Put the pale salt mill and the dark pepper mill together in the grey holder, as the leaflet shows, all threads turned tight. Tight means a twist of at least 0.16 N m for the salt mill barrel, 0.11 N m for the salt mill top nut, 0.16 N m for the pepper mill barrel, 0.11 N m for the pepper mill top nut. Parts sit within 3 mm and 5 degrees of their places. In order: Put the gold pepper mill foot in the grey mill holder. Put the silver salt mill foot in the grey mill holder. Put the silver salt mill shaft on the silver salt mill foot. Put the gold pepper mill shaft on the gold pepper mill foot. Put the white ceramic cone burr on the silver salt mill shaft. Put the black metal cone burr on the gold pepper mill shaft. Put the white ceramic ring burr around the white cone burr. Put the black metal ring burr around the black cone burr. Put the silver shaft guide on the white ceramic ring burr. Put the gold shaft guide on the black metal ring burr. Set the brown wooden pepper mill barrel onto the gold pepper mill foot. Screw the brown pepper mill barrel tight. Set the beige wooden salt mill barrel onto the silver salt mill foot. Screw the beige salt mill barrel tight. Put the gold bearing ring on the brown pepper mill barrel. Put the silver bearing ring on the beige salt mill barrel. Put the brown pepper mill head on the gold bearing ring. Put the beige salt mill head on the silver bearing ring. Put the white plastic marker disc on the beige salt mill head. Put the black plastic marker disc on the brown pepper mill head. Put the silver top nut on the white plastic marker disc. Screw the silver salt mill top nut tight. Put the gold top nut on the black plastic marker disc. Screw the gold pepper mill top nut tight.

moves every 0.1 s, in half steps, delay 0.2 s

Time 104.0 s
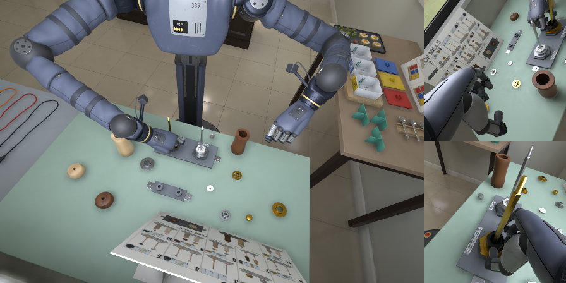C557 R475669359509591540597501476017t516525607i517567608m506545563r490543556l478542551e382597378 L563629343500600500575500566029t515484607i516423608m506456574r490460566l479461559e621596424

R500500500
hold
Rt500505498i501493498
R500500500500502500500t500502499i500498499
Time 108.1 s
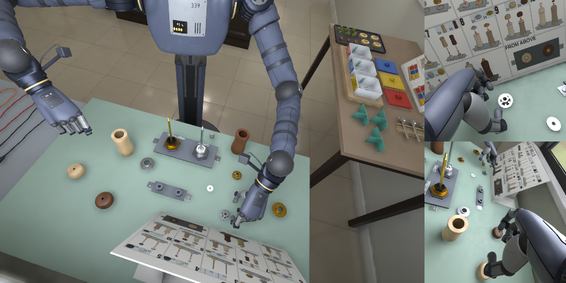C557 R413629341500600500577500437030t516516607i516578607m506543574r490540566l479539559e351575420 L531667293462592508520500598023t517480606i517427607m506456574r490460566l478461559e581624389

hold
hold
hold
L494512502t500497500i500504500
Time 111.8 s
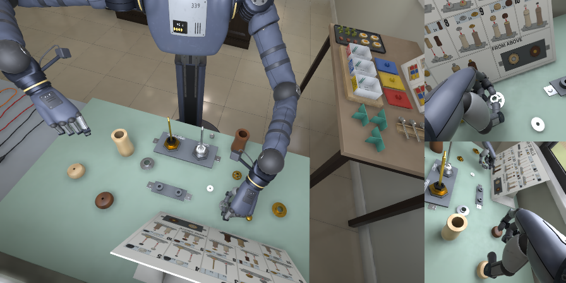C557 R413630341500600500577500437030t516516607i516578607m506543574r490540566l479539559e351575421 L524666298461592511526500597004t517468606i518441608m506456567r490459560l479460555e581626390

L473428574502530500500t500496498i501506497m500500497r500499498
L473428576502530500500r500499498l500499498
L473430578502530500500t500496498
L473432578502530500500m500499499
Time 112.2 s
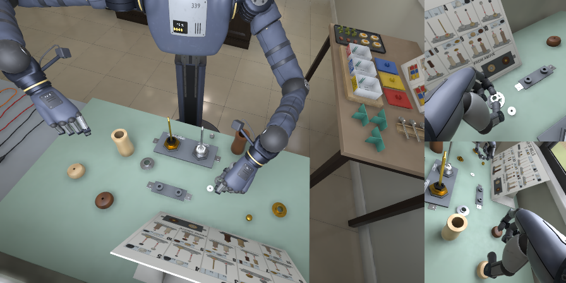C557 R413630341500600500577500437030t516516607i516578607m506543574r490540566l479539559e351575421 L519650313464592518545500589004t518467606i518441608m506455565r490458558l478459552e588623393

L471436578502530500500
L473444576502528502500
L475454568502524502500
L479466558500520500500
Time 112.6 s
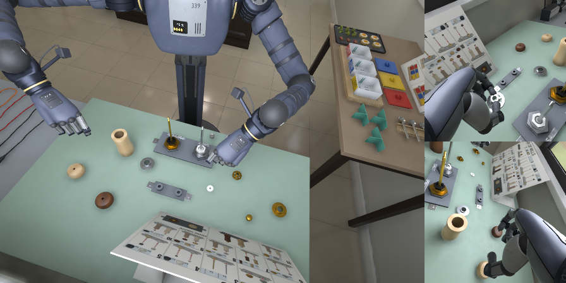C557 R413630341500600500577500437030t516516607i516578607m506543574r490540566l479539559e351575421 L513636330469592525563500578004t518467606i518441608m506455563r490457556l478458551e592619393

L484480546500516500500
L488490534502512500500
L492496520t500498498i501505497
Lt500500499i501504498m500501501l501500501
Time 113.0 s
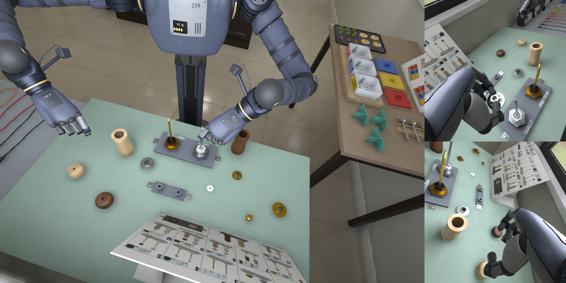C557 R413630341500600500577500437030t516516607i516578607m506543574r490540566l479539559e351575421 L509629343473592529574500567004t518467606i518441608m506455563r490457556l478458551e594618393

Lm500501502r500500501l501501502
Lm500501503r500501502
L500500502i500503498
L490502514
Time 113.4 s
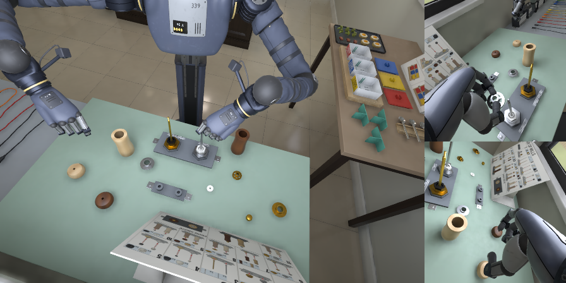C557 R413630341500600500577500437030t516516607i516578607m506543574r490540566l479539559e351575421 L508628346474591531576499565005t518468606i519441608m506455563r490457557l479458552e594618393

L480506524
L480514524500500502500
L486520518
L494524510
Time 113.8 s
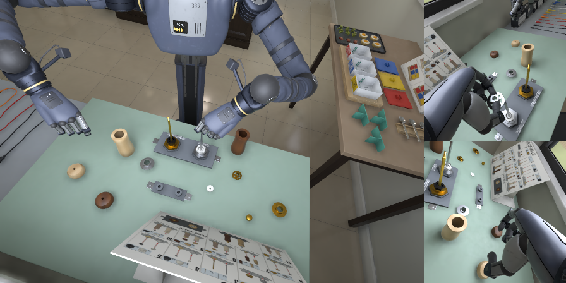C557 R413630341500600500577500437030t516516607i516578607m506543574r490540566l479539559e351575421 L505629348474591531576499565005t518468606i518441608m506456566r490458558l479459553e593619394

L498524504
L500522500
L500518500
L500514500
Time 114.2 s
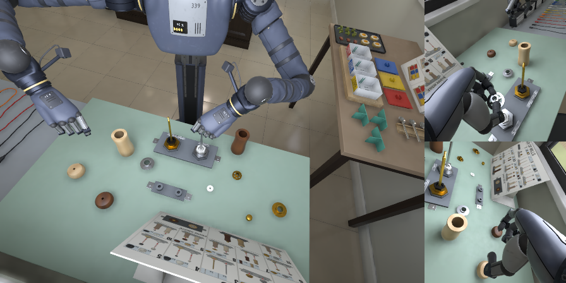C557 R413630341500600500577500437030t516516607i516578607m506543574r490540566l479539559e351575421 L503633351473591531576500565005t518468606i518441608m506456566r490458558l479459553e593621396

L500510500
L502506500
L500504500
L500502500
